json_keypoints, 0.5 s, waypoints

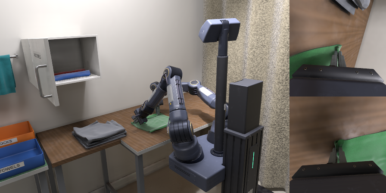R 632 -113 18, -9 1 -100, -100 3 9, 8. L 610 120 23, 76 -1 -65, 65 -1 76, 3. Base. Camera -684 951 665, 78 -56 -28, -59 -80 -6
{"right": {"points": [643.7, -113.5, 137.8, 646.2, -113.3, 17.0, 618.8, -112.5, 19.6]}, "left": {"points": [519.3, 121.1, 101.3, 617.7, 120.1, 31.6, 603.0, 120.2, 14.5]}, "base": [0.0, 0.0, 0.000]}

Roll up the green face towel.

{"right": {"points": [643.0, -113.6, 136.5, 645.4, -113.8, 15.8, 618.9, -112.9, 18.2]}, "left": {"points": [519.5, 121.9, 100.7, 621.8, 121.0, 35.6, 599.2, 121.2, 9.4]}, "base": [0.0, -0.1, 0.000]}
